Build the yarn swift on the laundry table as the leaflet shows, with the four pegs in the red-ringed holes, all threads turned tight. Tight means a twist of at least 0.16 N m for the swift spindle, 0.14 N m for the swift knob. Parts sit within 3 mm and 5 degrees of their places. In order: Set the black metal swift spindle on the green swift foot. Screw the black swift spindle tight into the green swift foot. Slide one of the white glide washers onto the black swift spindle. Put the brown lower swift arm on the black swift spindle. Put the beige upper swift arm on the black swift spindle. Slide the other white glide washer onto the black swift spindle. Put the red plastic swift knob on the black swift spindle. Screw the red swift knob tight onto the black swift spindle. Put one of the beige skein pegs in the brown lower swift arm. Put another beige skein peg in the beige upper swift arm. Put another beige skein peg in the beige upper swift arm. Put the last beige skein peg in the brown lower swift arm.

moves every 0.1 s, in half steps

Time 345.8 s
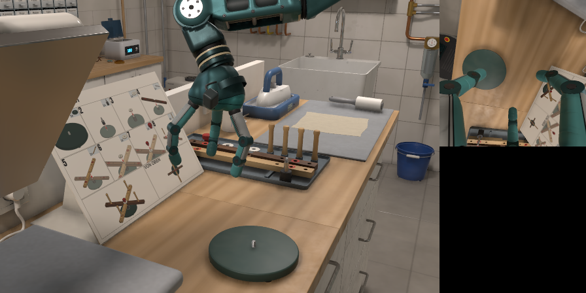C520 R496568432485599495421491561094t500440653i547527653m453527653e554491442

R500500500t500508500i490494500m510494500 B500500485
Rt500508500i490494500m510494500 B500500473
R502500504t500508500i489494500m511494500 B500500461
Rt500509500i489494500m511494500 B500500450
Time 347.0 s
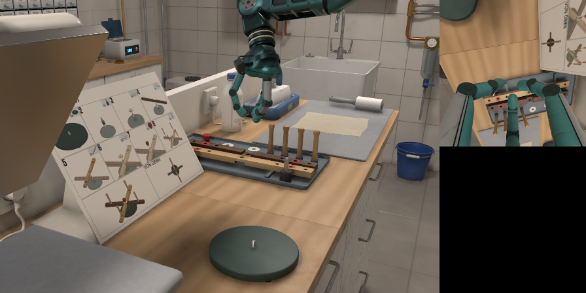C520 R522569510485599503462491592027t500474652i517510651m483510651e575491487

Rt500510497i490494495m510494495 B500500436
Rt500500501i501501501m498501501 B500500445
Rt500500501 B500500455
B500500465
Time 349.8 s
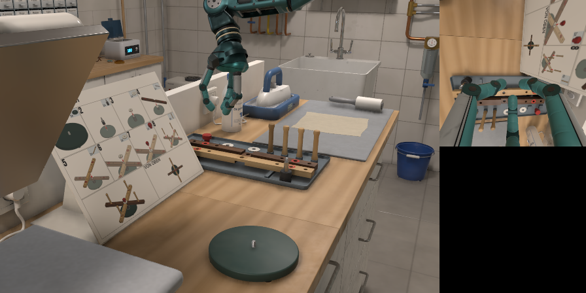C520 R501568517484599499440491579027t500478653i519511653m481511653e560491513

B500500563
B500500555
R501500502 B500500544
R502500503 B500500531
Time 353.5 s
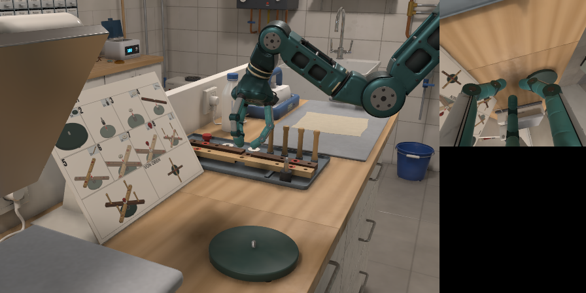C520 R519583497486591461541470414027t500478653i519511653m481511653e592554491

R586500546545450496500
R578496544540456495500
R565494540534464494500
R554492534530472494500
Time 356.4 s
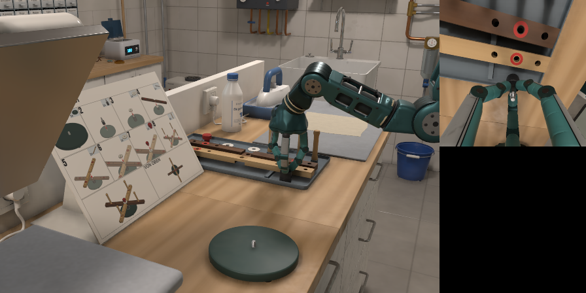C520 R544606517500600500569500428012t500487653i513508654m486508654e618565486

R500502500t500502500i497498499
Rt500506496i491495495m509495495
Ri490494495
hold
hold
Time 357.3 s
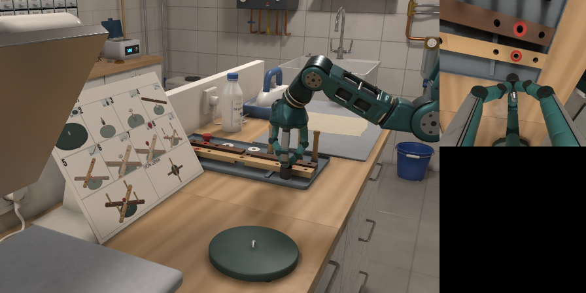C520 R544600516500600500569500428007t500490652i511506653m488507652e616565486

R471454416500498500500t500506497i492495495m509495495
R463468395t500507497i490494495m510494495
R461480387500496500500t500508497i489494494m511494494
R461490384t500508496i488493493m512493493
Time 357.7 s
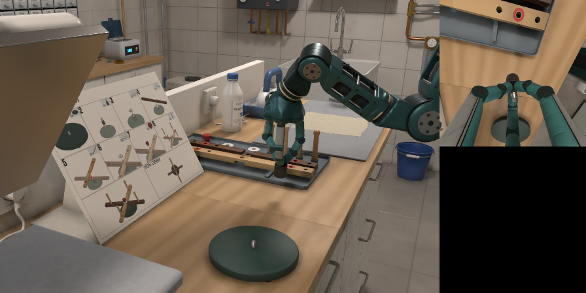C520 R537593495500600501571501429007t500490652i511506652m489507652e609563481

R460490385497496499500t500509495i487492492m513492492
R461490387497496499500
R461490387498496501500t500510495i485491491m515491491
R462490386498496501500t500511494i484491490m516491490
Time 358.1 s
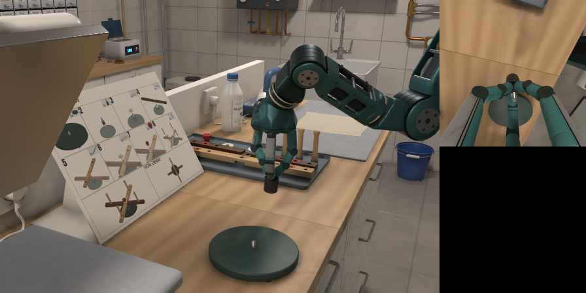C520 R529591470500600500573500431006t500490651i510506652m489506652e601559472

R462490389500496500500
R464490396500496500500
R468490406
R473492420497498499500
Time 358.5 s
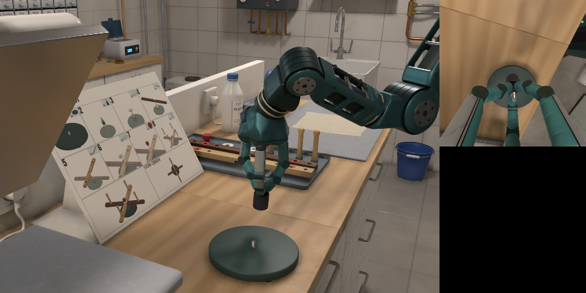C520 R521589447500600501574500433006t500491651i510506652m489506652e592552461

R477492433498496501500
R482494447
R488496460
R493498478
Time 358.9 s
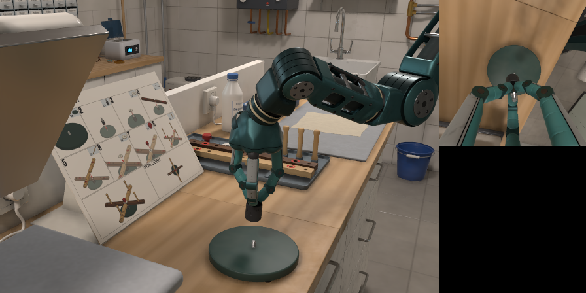C520 R517588435500600500575500434006t500491651i510506652m489506652e587546454

hold
hold
hold
hold
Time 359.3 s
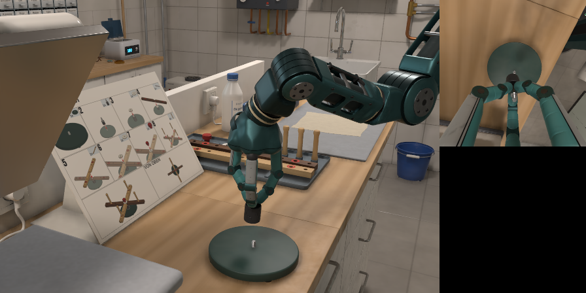C520 R517588434500600500575500434006t500491651i510506652m489506652e587546453

hold
R502518499496500498500
R503536498494500494500
R504544499496500493500
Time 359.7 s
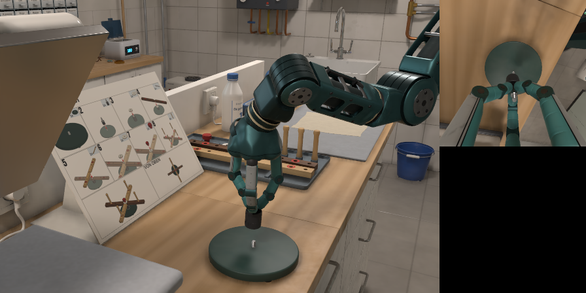C520 R517592434502600498575497434006t500491651i510506652m489506652e587546454

R502542499495500496500
R502536499
R502528499
R500516500
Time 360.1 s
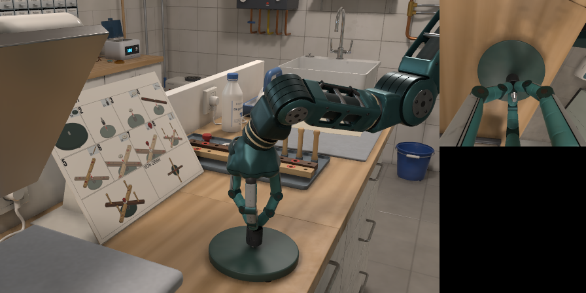C520 R518600433504600496575494435006t500491651i510506652m489506652e587547455

hold
hold
R502500499500502500500
R502502499500516500500
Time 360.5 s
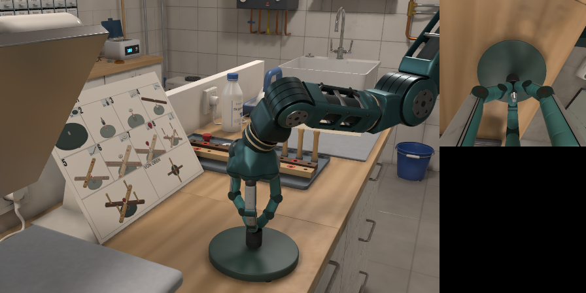C520 R518600433503600496574495433006t500491651i510506652m489506652e587547455

R503502501500530500500
R503502501500538500500
R503502501501540497500
R503502501501540497500
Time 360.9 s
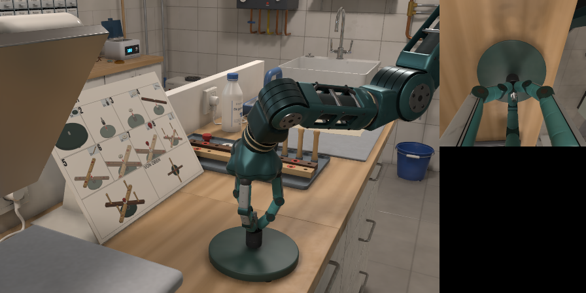C520 R518600434503600495553494415006t500491651i510506652m489506652e584544453

R503502501500540500500
R503502501500538500500
R503502501500538500500
R503502501500540500500
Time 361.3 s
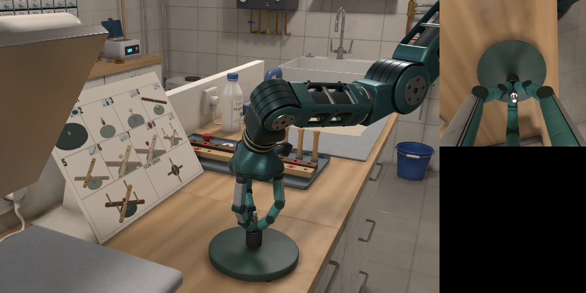C520 R518601434500600494526494404006t500491651i510506652m489506652e581540451

R503502501502536499500
R501502502501522497500
R501502502499508498500
hold
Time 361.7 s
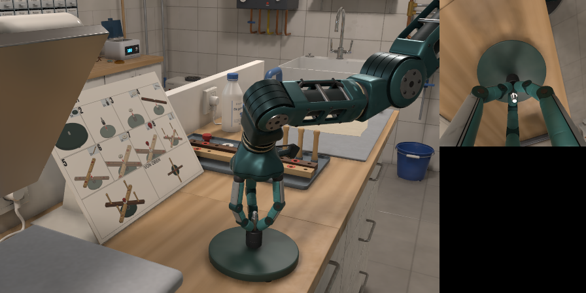C520 R518601434500600494512494401006t500491651i510506652m489506652e578537450

R501502502500500500500m515490491
Rt500495499i503502500m497502500
hold
Rt500490503i505503501m494504502
R500500500t500488504i506504502m492505503
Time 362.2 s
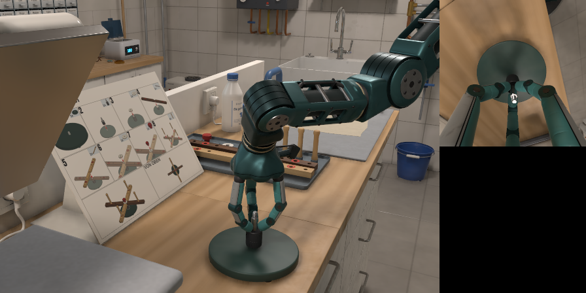C520 R518601434500600494512494401013t500485651i512507652m486508652e579537450

Rt500488504i508504503m492505503
Rt500490502i507504502m492505503
Rt500490501i506504501m493504501
Rt500490501i506503501m494503501
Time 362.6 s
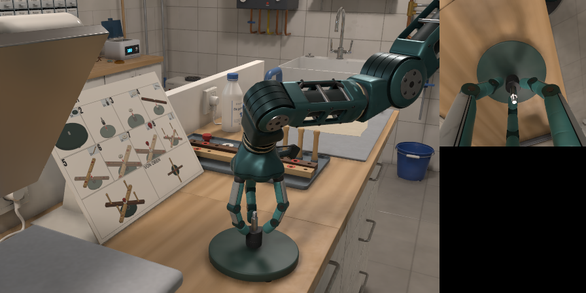C520 R518601434500600494512494401036t500471655i521512655m478513655e579537450

Rt500490501i506504501m494503501
Rt500490501i506504501m494503501
Rt500490500i506504500m494503500
Rt500491500i506503501m495503500
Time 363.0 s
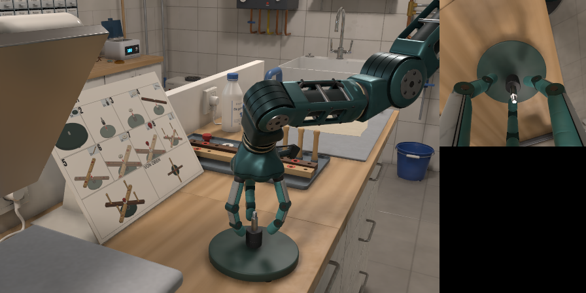C520 R518601434500600494512494401055t500458656i528516655m471517656e579537450

Rt500491499i506504500m495503500
R502500499500496500500t500514497i498499497m504498497
R507504496503478501500t500511497i501500497m500500497
R513508491503460501500t500503497i505503497m495503497
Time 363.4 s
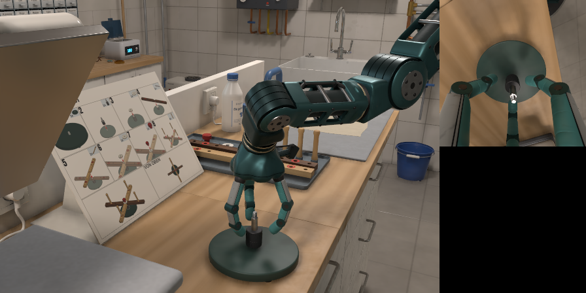C520 R518601433500600495519495402053t500463654i529517653m470517654e580539450

R518508488503448501500t500489499i512507499m488507499
R517508486504442502500t500484500i515509500m485509500
R518510488504442502500t500483500i516509500m484509500
R518510488504444502500t500482500i516509500m484509500
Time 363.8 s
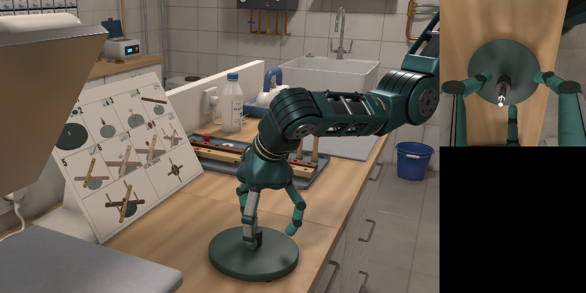C520 R522603431501600498557498418087t500447653i545526653m455526653e588546452

R517508489502450503500t500486499i513507499m488507499
R513506491501456502500
R512506492501464502500t500497500i504502500
R507506493501472502500
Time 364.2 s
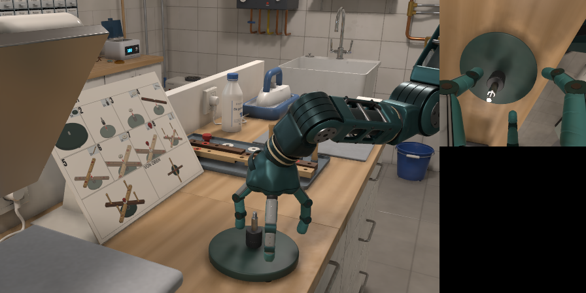C520 R525604429500600500581500441115t500434652i557533652m444533652e595552454

R504502495
R502500499500496500500
hold
hold
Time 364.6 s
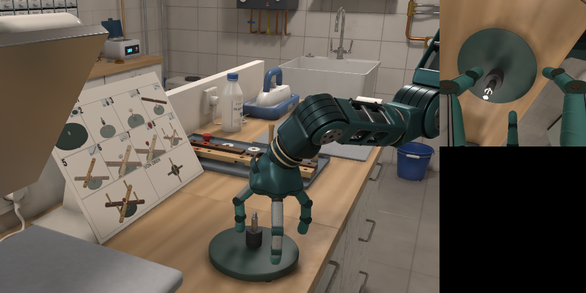C520 R526605428500600500585500447115t500434653i558533653m443533652e596553454

hold
R508500494
R518500491
R525502498
R528500506
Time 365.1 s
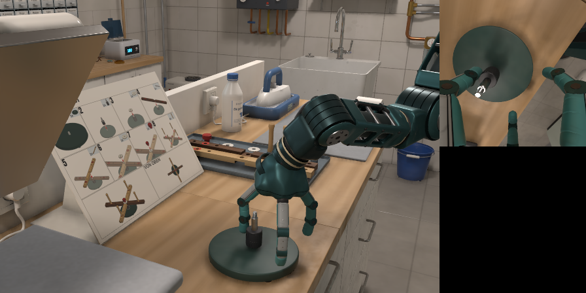C520 R528605427499600500585501447117t500431652i558533653m443533652e598554455

R532500508
R530500502t500506500
R528502491t500508500
R523500480t500508501
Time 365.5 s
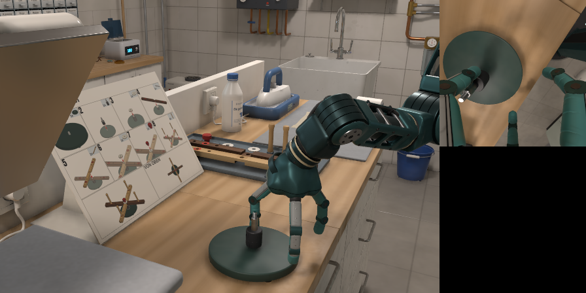C520 R534605429500600500584500446118t500430652i558533653m443533652e603557457

R513500472t500508501
R504500466t500507501
R491500465t500504500
R481500467
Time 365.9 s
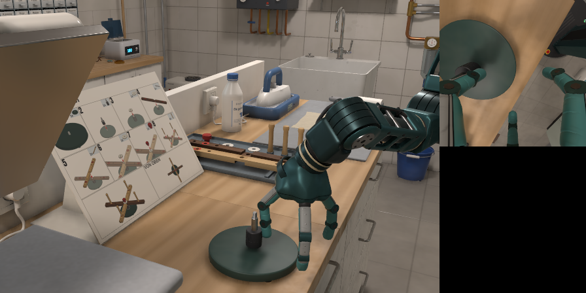C520 R536605423500600501584500446111t500440653i558533653m443533652e602556454

R476500478t500498500
R474500491t500495500
R475500502t500494500
R475500509t500492500
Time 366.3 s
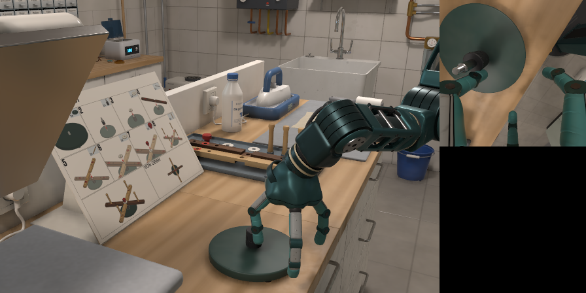C520 R532605419500600500585500447110t500442653i558533653m443533652e598553451

R479500519t500490500
R484500530t500488499
R494502538t500488499
R506502542t500489498
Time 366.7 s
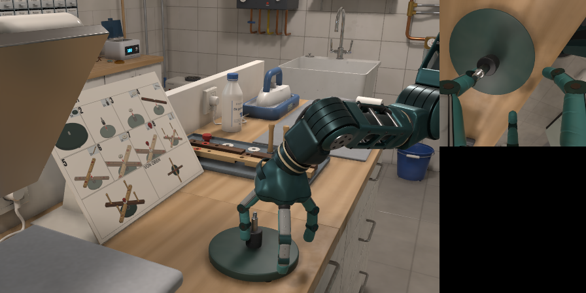C520 R527605423500600500585500448117t500431653i558533653m443533652e597552453

R519500536
R524498522t500501500
R527500508t500503500
R525502498t500505501
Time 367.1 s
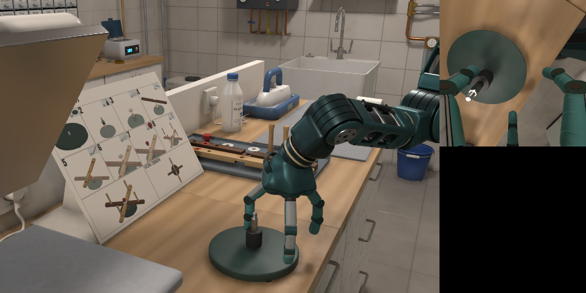C520 R532605429500600500585500447120t500427651i558533653m443533652e601556456

R521502491t500507501
R518500483t500509501
R515500476t500511502
R508500466t500511502
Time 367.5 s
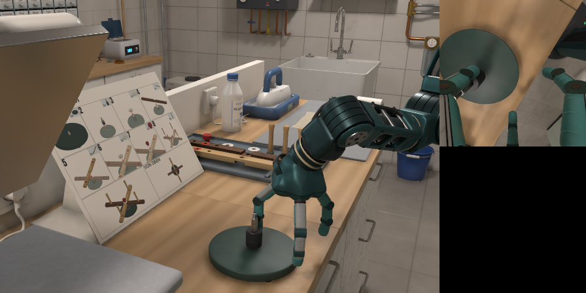C520 R536605427500600501584501445119t500429652i558533653m443533652e603557456

R495500460t500510501
R481500460t500505500
R472502476
R473502492t500498500
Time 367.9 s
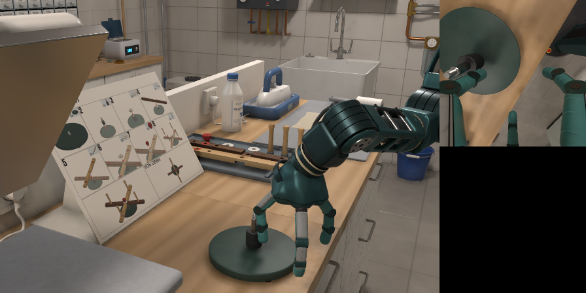C520 R534605420500600501584500446111t500440653i558533653m443533652e600554452

R475500502t500496500
R478498510t500493500
R482500519t500492500
R484500530t500489499
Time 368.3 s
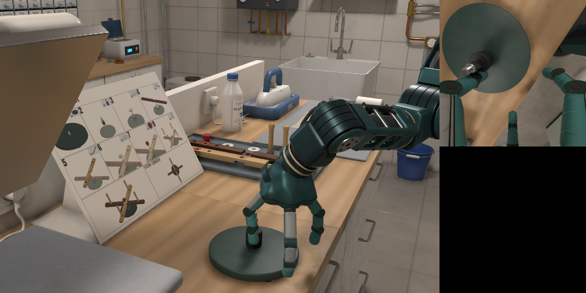C520 R529605420500600500585500448110t500442653i558533653m443533652e597552451

R493500536t500488499
R504502543t500487498
R520500542
R528498527
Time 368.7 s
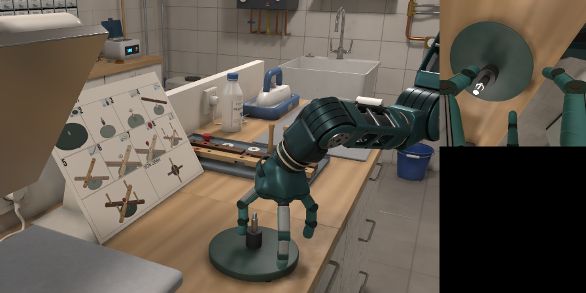C520 R529605427500600500585500447120t500428651i558533653m443533652e599554455

R528500510t500502500
R525502498t500504501
R521502488t500505501
R518500483t500507501
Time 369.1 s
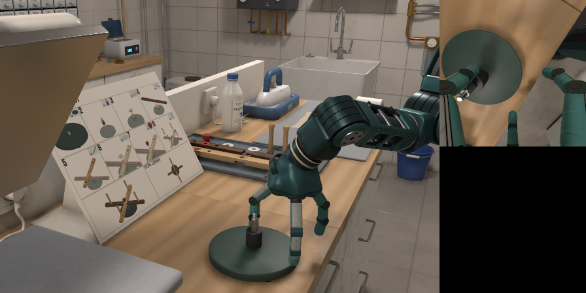C520 R534605428500600501584501446121t500426651i558533653m443533652e603557457

R514500474t500510502
R507500467t500511502
R495500460t500511502
R481500460t500507501
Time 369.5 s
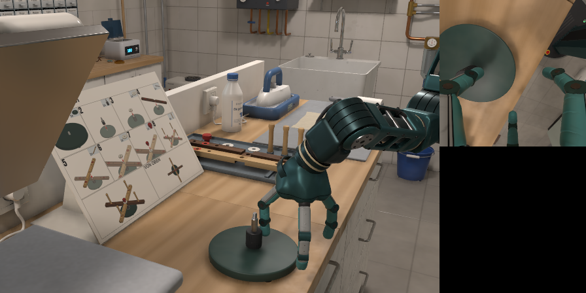C520 R537605424500600501583501445113t500438653i558533653m443533652e602556454

R470502470t500501500
R471502488t500498500
R473500503t500496499
R480498513t500495499
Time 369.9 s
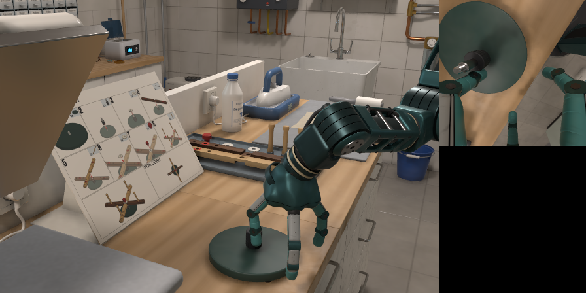C520 R531606419500600500585500447110t500441653i558533653m443533652e598552451

R483498521t500492499
R484498530t500489499
R481496544t500488499
R483496554t500487498
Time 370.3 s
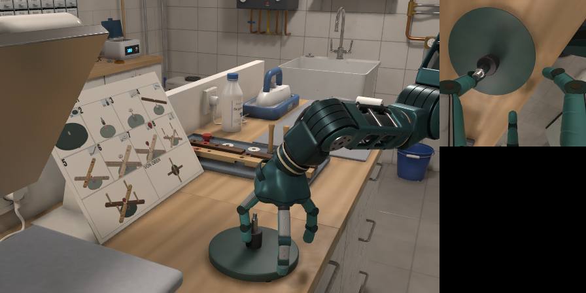C520 R527605423500600500586500448115t500435653i558533653m443533652e596552453

R493496540t500493499
Rt500501500
Rt500504501
Rt500505501
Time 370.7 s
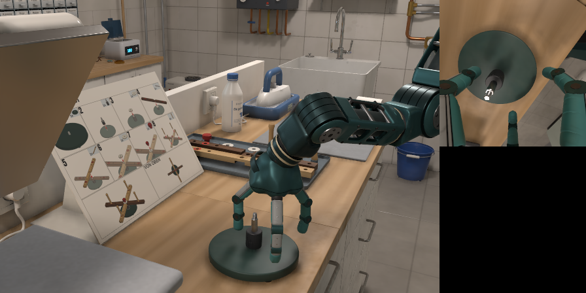C520 R526605429500600500585500447117t500431652i558533653m443533652e596553455

hold
hold
hold
hold
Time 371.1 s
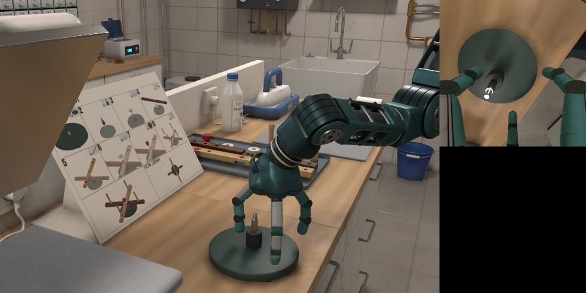C520 R526605428500600500585500447115t500434653i558533653m443533652e596553454

R510502493
R517506489
R522504497
R526502507
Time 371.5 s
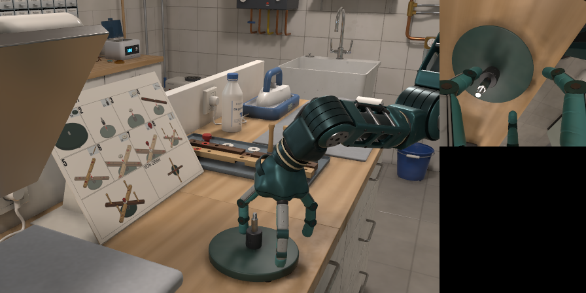C520 R528605427500600500585501447117t500431652i558533653m443533652e598554455

R532502508
R533500502t500506501
R528500491t500507501
R521500481t500508501
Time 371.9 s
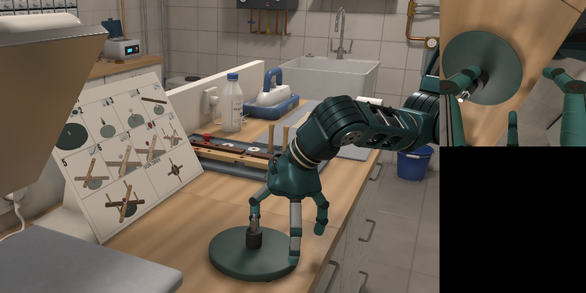C520 R534605428500600500584500446118t500429652i558533653m443533652e603557457

R513500472t500509501
R504500466
R491500465t500505500
R481500467
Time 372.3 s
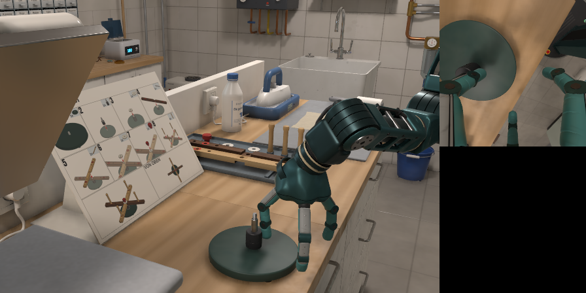C520 R536606423500600501584500445111t500440653i558533653m443533652e602556454

R474500476t500497499
R472500487t500495500
R474500501t500493500
R476500511t500492500
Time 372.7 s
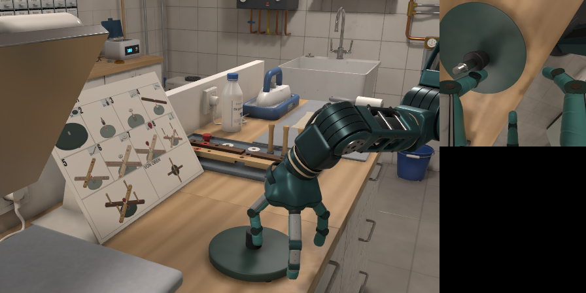C520 R531606419500600500585500447110t500442653i558533653m443533652e598552451

R480500521t500490499
R486500529t500489499
R494500538t500488498
R504500543t500489498
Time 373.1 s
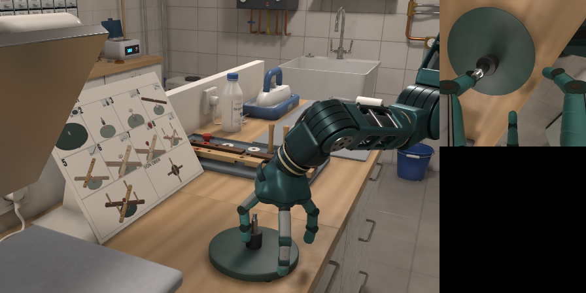C520 R527606422500600500586500448117t500432652i558533653m443533652e597552453

R519500536t500495499
R524498522t500500501
R527500508t500503501
R525502498t500506501
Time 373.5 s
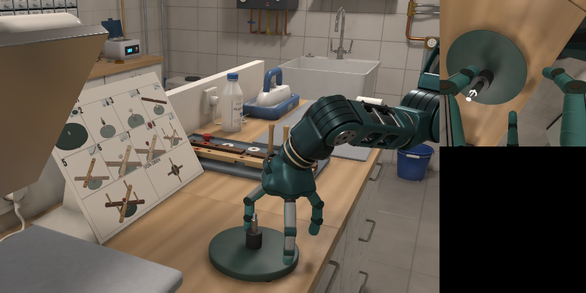C520 R532605429500600500585500447120t500427652i558533653m443533652e601556456

R521502491t500507501
R518500483t500509501
R514500474t500510501
R508500466t500511501
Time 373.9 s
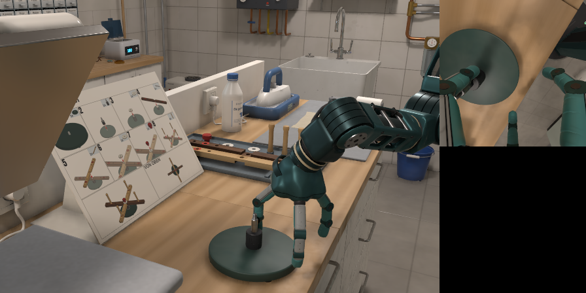C520 R536606427500600501584501445119t500428651i558533653m443533652e603557456

R495500460t500511501
R481500460
R470500470
R470502484t500498501
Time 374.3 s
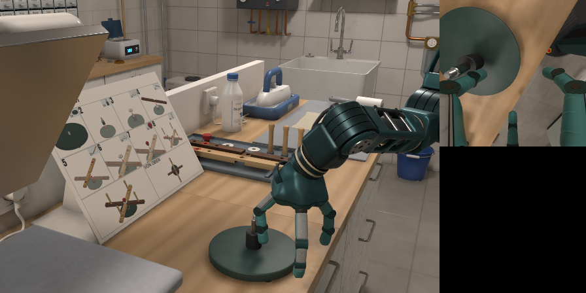C520 R534606420500600501584501446111t500440653i558533653m443533652e600554451

R473500499t500496500
R478498510t500495500
R480498521t500494499
R484498530t500492499
